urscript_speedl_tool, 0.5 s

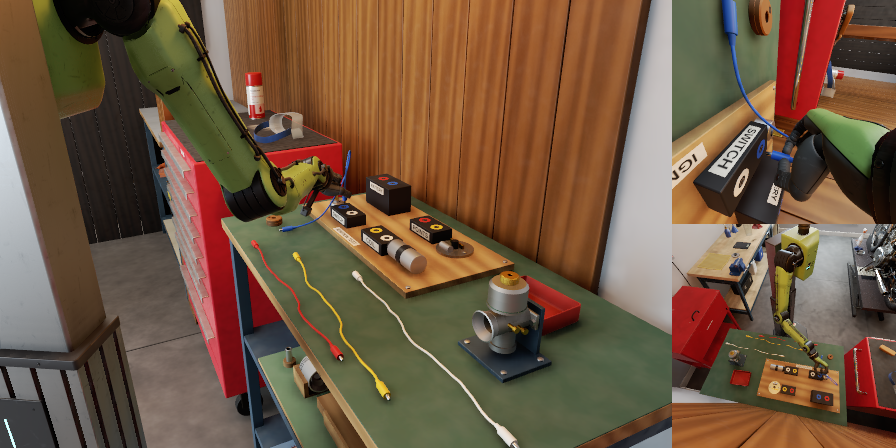R 17 437 1278, 76 48 43, -49 0 87, 0, tips 18 36 106, 19 58 108, 6 45 62, -10 43 56. Base. Camera 518, -1 38 93, 100 3 0

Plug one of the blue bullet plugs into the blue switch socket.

speedl(in_tool([0.002, 0.000, 0.001, 0.00, 0.00, 0.00]), a=5)
rq_move(254)
set_thumb([0.000, 0.000, 0.000])
set_index([0.000, 0.000, 0.000])
set_middle([0.000, 0.000, 0.000])
set_ring([0.000, 0.000, 0.000])
set_base([0.000, 0.000, 0.000])
